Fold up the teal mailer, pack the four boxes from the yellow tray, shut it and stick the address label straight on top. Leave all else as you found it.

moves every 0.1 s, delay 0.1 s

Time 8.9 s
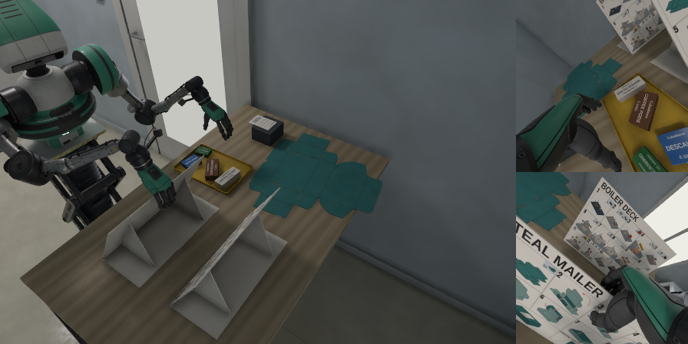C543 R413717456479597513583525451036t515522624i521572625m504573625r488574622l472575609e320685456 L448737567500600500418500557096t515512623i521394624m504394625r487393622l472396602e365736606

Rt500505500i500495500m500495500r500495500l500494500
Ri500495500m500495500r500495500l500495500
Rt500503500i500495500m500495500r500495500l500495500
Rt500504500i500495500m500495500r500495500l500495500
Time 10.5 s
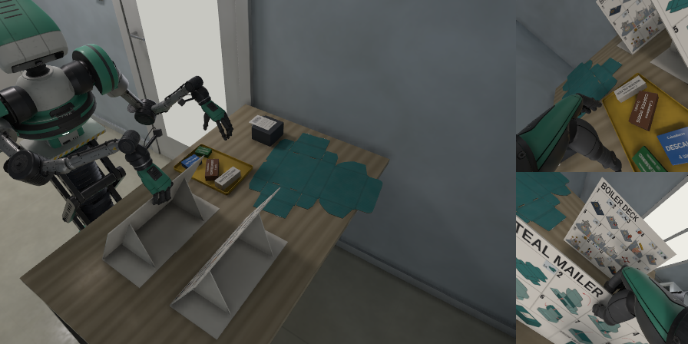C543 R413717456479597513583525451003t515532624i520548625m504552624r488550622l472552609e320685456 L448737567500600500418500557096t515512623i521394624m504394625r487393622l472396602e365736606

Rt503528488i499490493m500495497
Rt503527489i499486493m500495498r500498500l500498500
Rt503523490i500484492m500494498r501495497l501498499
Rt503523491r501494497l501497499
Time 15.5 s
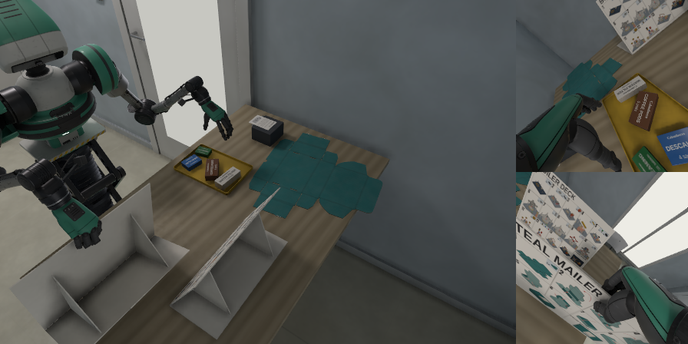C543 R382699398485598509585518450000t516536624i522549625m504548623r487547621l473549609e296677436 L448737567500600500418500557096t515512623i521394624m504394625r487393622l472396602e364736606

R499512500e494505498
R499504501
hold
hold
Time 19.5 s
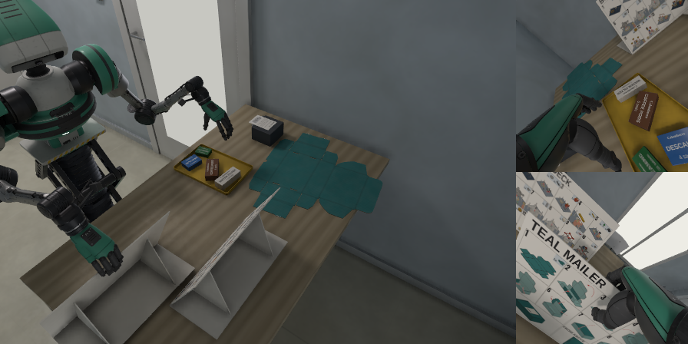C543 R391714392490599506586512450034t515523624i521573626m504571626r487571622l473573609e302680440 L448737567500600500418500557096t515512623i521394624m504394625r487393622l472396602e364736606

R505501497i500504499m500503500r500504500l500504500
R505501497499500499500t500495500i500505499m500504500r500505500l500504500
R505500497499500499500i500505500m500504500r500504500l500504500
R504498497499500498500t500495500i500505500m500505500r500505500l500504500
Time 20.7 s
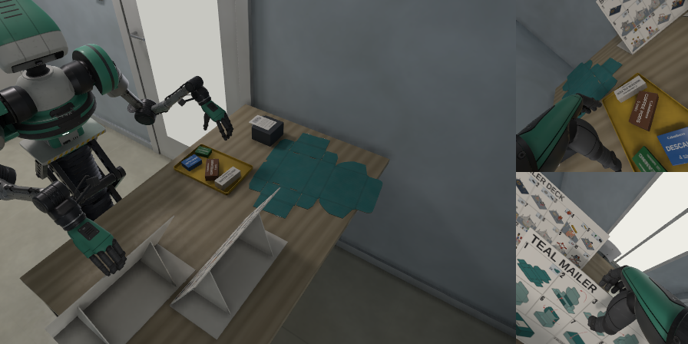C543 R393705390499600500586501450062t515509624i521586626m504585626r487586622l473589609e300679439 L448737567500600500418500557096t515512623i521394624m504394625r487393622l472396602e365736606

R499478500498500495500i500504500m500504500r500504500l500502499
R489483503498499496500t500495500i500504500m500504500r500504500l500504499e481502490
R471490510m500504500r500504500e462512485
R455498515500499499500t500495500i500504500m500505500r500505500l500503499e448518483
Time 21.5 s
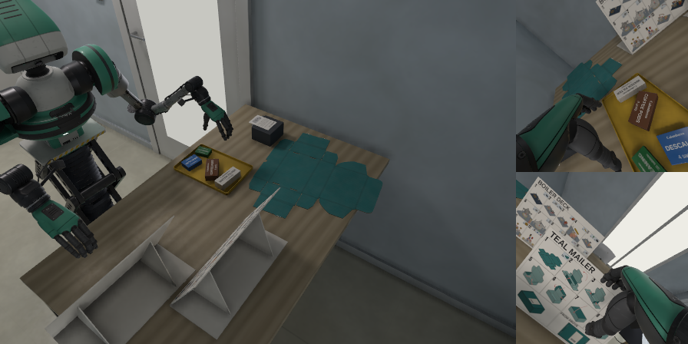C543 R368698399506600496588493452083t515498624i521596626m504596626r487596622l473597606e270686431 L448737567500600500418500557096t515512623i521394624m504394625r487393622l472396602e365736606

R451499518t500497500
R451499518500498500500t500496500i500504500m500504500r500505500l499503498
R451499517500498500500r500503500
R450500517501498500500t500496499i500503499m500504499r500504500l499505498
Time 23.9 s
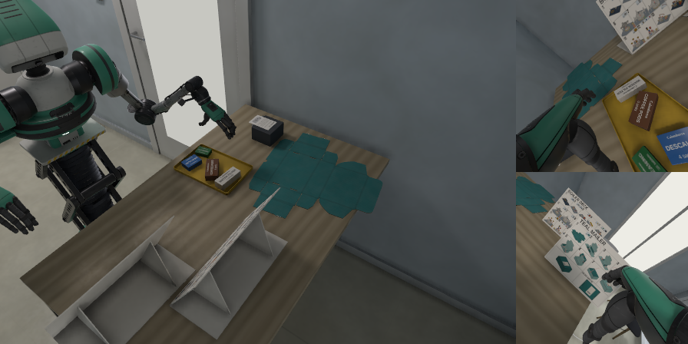C543 R324697416508600497590492458096t515488623i521604625m504607625r487607622l473602604e216659450 L448737567500600500418500557096t517536607i521371607m504370609r487373608l470378587e365736606

L502503501l499497496
L510518507500499500500r500499499
L518536513500497500500e492504498
L523547517500496500500e492504497
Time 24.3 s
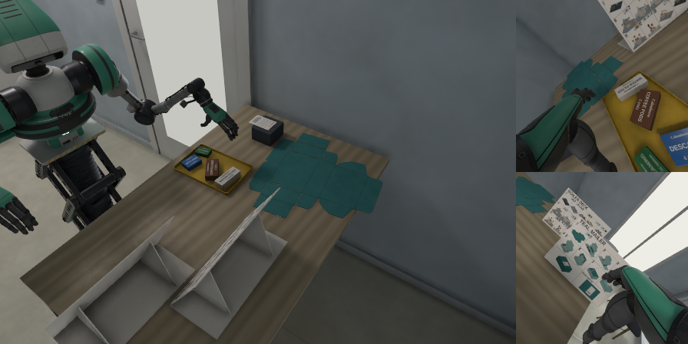C543 R324697416508600497590491458096t515488623i521604625m504607625r487607622l473602604e216659450 L452744569500600500417500556096t515537607i521370607m504370608r487369605l469375583e363737606

L524548517500496499500
L520545515500496499500
L515542511
R500500500 L509538506500498499500
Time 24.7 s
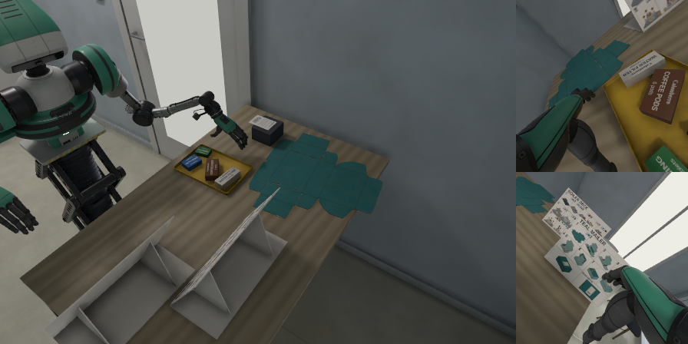C543 R324697416508600497590491458096t515488623i521604625m504607625r487607622l473602604e216659450 L460765575499600500414500552096t515537607i521370607m504370608r487369605l469375583e362737605

L504533502
L499527497
L496522494
L494513491
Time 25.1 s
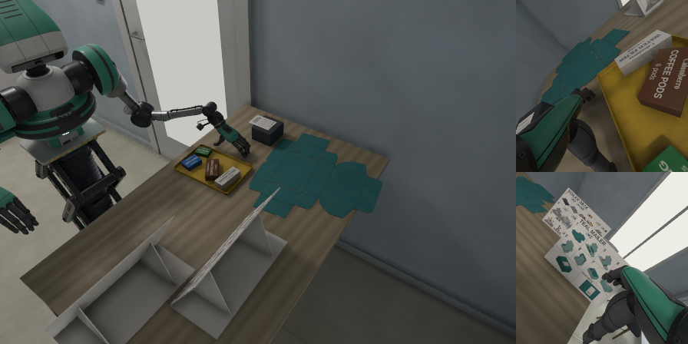C543 R324697416508600497590491458096t515488623i521604625m504607625r487607622l473602604e217659449 L460775574500600499414500551096t515537607i521370607m504370608r487369605l469375583e359739604

L492505489
L489502488
L486501487m501501501
L484501486
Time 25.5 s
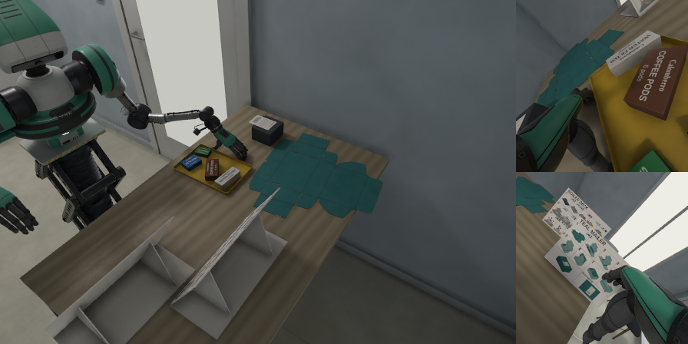C543 R324697416508600497590491458096t515488623i521604625m504607625r487607622l473602604e217659449 L456776570501600499414501551096t514537607i521370607m503369607r487369605l469375583e355740603

L482501485
L480501485m501502502
L478501483t501499499i501500500e485503501
L476501481e485501507
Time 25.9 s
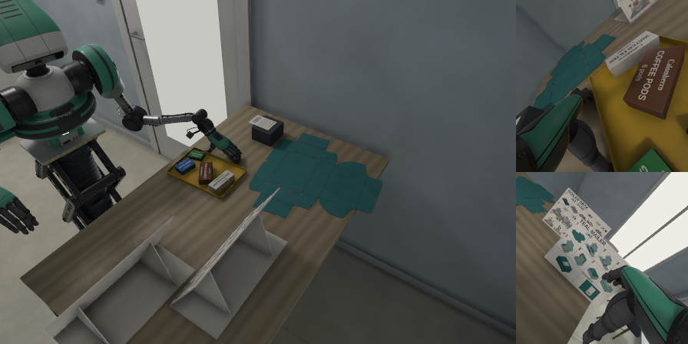C543 R324697416508600497590492458096t515488623i521604625m504607625r487607622l473602604e217659449 L449776564501600499414501551096t514537606i520370607m504368608r487369605l469375583e349742602

L475501480m501503502e487499512
L474501479t501500500e488498513
L474501479t502500500i501500500m501504502e488499509
L474501480t502501500e490498511
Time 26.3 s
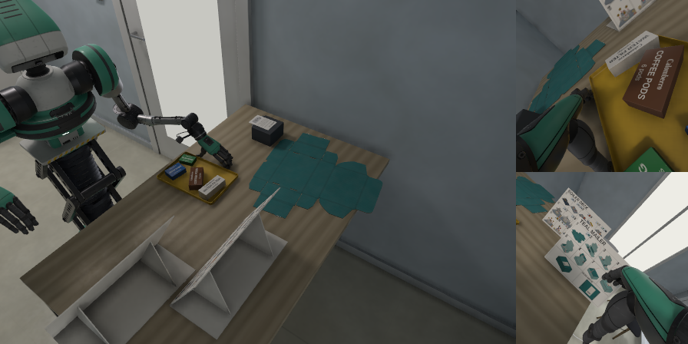C543 R324697416508600497590491458096t515488623i521604625m504607625r487607622l473602604e217659449 L437776555501600499414501551096t515536606i521370607m504369608r487369605l469375583e343741606

L474501480e491498509
L474501480e489500503
L474501479e491499503
L474501479i502500501e494498507
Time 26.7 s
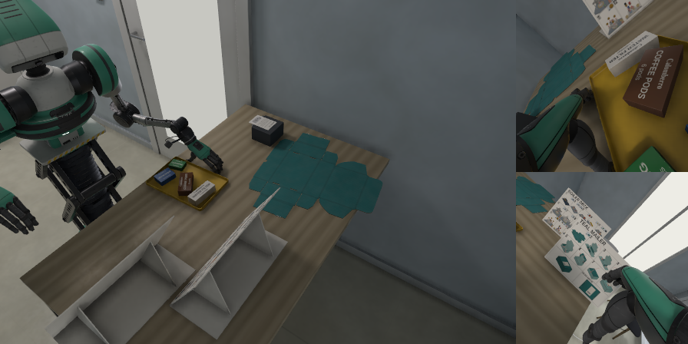C543 R324697416508600497590492458096t515488623i521604625m504607625r487607622l473602604e217659449 L429776548501600499414502551096t515536606i521370607m504369608r487369605l469375583e339741609

L474502480e493499504
L474502480e492500501
L473501480t499500500i501501500e497498505
L473501480e497498504
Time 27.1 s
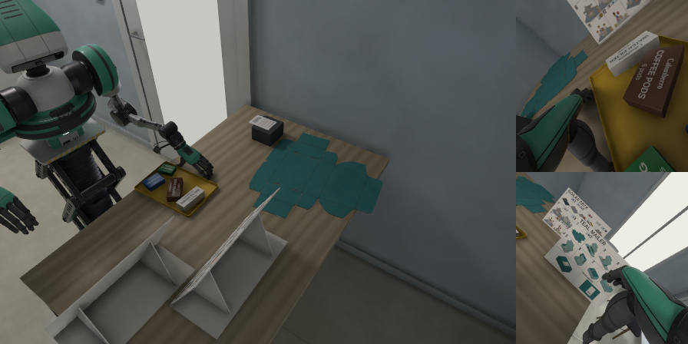C543 R324697416508600497590491458096t515488623i521604625m504607625r487607622l473602604e217659449 L418776540501600499414502551096t515536606i522370607m504370608r487369605l469375583e335740611

L474502480
L474501480i500501500e493501495
L474501480t501500500m502503501e500499501
L474501480e501500500
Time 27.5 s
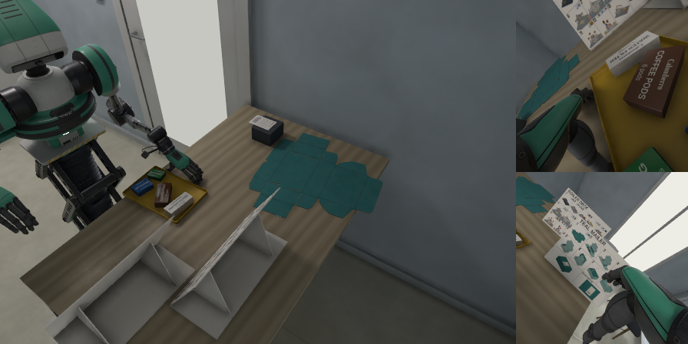C543 R324697416508600497590491458096t515488623i521604625m504607625r487607622l473602604e217659449 L408776533501600499414501551096t514536606i521371607m504370608r487369605l469375583e333740611

L475501480e498501496
L474501480i501500500e502501497
L476501481e504500499
L484501488i501499500e504500498
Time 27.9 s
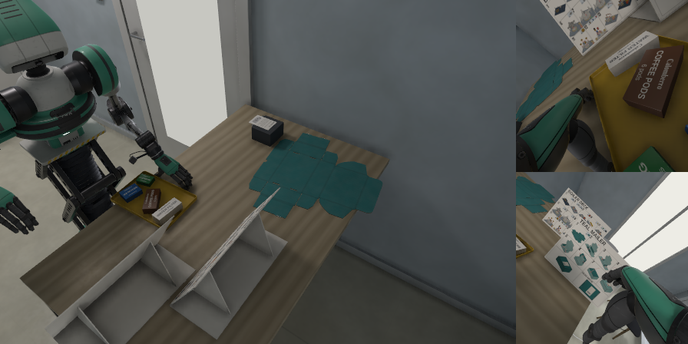C543 R324697416508600497590491458096t515488623i521604625m504607625r487607622l473602604e217659449 L398776525501600499414502551096t515536606i521371607m505370608r487369605l469375583e333741611

Lm500502502
L499501499
hold
L499501499
L493501493m500501501
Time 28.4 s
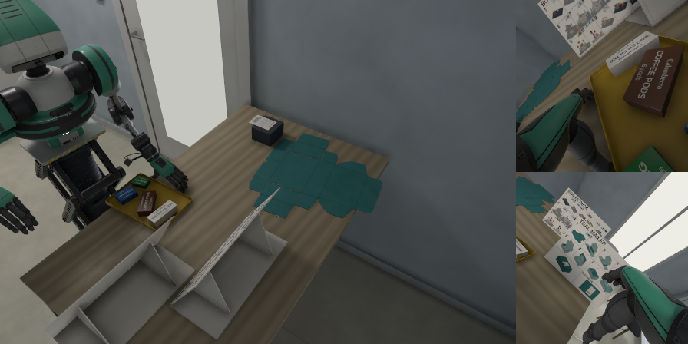C543 R324697416508600497590491458096t515488623i521604625m504607625r487607622l473602604e217659449 L396775524501600499414502551096t515536606i521370607m504370608r487369605l469375583e333741610

L486501485501501502500
L482500481501502501500e505502491
L482500480501502501500m501502502e512502494
L483500479501502501500i500501501e510502492
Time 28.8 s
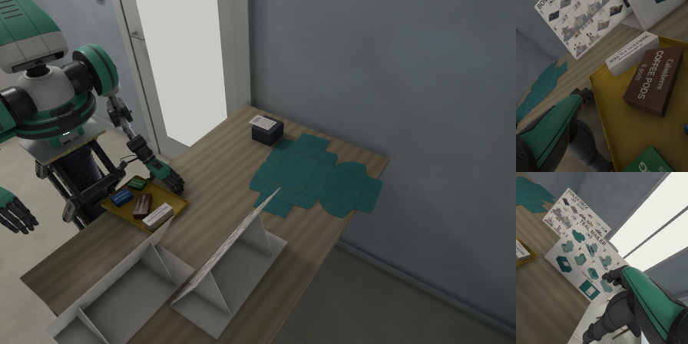C543 R324697416508600497590491458096t515488623i521604625m504607625r487607622l473602604e217659449 L390775517501600500415501552096t515536606i521370607m504369608r487369605l469375583e334741608

L482500477500502501500e510503488
L481500475e512503486
L482501473e516504485
L482501472i501500500m502502501e516503482
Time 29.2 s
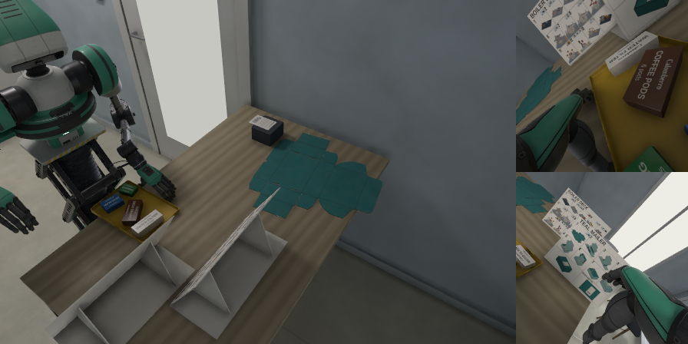C543 R324697416508600497590492458096t515488623i521604625m504607625r487607622l473602604e217659449 L383775509501600500415501553096t515536606i521370607m503369609r487369605l469375583e338743602

L483501473e517502481
L482500473500501501500m502503501e520501481
L483500473i501500500e521500479
L483501473e517500477
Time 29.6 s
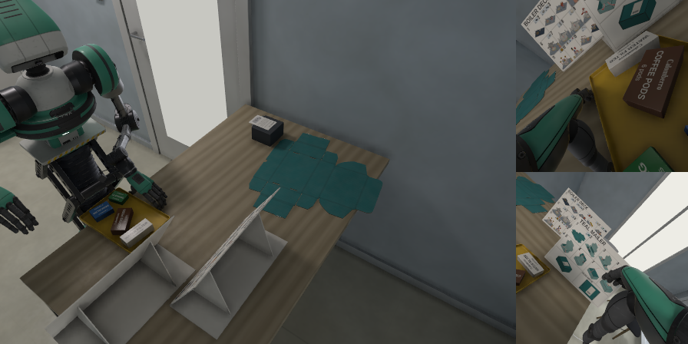C543 R324697416508600497590491458096t515488623i521604625m504607625r487607622l473602604e217659449 L376775498501600500416501554096t515536606i521370607m505370609r487369605l469375583e346743594

L482501473500501501500t501500501e517499476
L482501473e519497475
L483500473m500502501e513497474
L483500473t502500500m500501501e502498473
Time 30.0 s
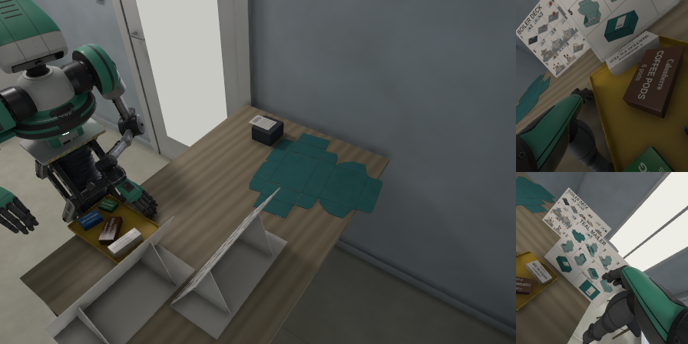C543 R324697416508600497590491458096t515488623i521604625m504607625r487607622l473602604e217659449 L368775487501600500416501554096t514536607i521370607m505370608r487369605l469375583e352742584

L482501473
L482501473500501501500
L482500473
L482500473t501500499i501500499
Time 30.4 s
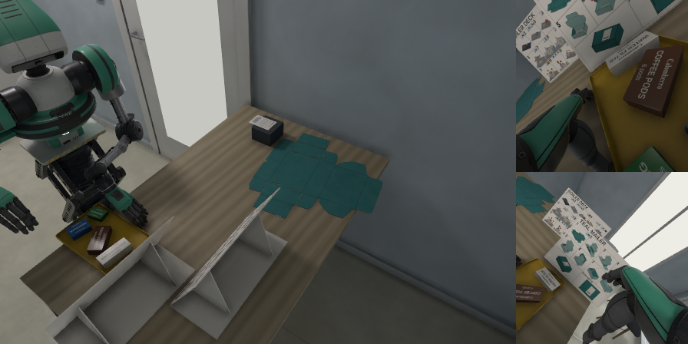C543 R324697416508600497590491458096t515488623i521604625m504607625r487607622l473602604e217659449 L361775476500600499416501555096t516536607i521370607m504369608r487369605l469375583e349742573

L483500473e498493473
L485501477e507492476
L489500482e512492480
L491500486500501501500e511492483
